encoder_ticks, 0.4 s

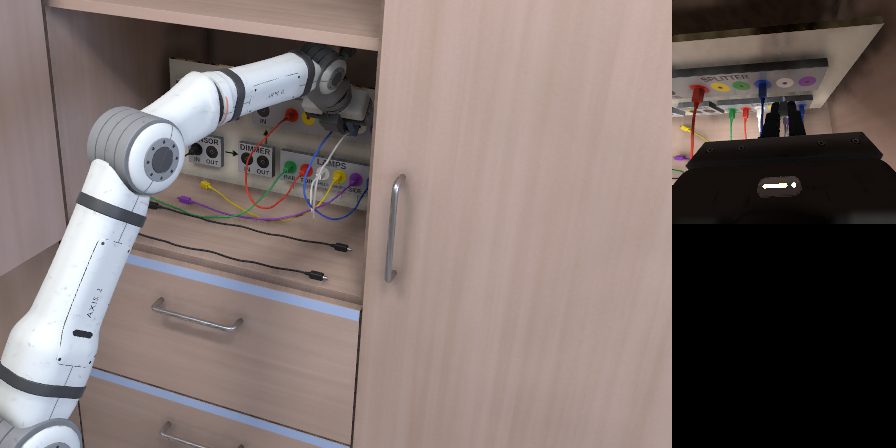R joints 16 26 63 18 46 -24, 781 -162 192, 74 1 -67, 1 -100 0, 11. Torso joints 316. Base. Camera -530 -619 655, 85 31 -43, 36 -93 5
2234,2344,2766,2247,2568,1772,11,316,0,0,2048

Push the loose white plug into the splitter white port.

2230,2374,2721,2227,2578,1799,0,316,0,0,2048
